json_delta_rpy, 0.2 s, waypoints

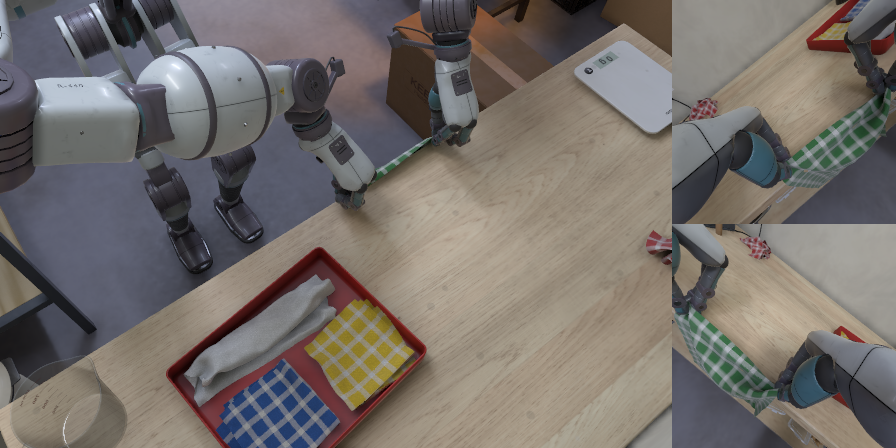R 591 125 884, -14 0 -99, 98 17 -14, 0, tips 19 52 153, 30 63 155, 7 62 153. L 595 354 885, -13 0 -99, -98 17 13, 0, tips 20 -49 153, 30 -63 155, 5 -60 153. Base. Camera 1067 -233 1790, -41 29 -87, 58 81 0

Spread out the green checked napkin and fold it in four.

{"right": {"position": {"x": -0.2, "y": -0.3, "z": 0.1}, "rotation": {"roll": -0.1, "pitch": 0.0, "yaw": 0.0}, "thumb": {"thumb_x": 6.8, "thumb_y": 35.2, "thumb_z": -16.0}, "index": {"index_x": -1.3, "index_y": -23.5, "index_z": -11.0}, "middle": {"middle_x": -0.1, "middle_y": -8.0, "middle_z": -4.1}}, "left": {"position": {"x": 0.0, "y": 0.1, "z": 0.1}, "thumb": {"thumb_x": 5.6, "thumb_y": -34.9, "thumb_z": -16.2}, "index": {"index_x": -1.9, "index_y": 25.4, "index_z": -12.0}, "middle": {"middle_x": 1.2, "middle_y": 8.9, "middle_z": -5.1}}}
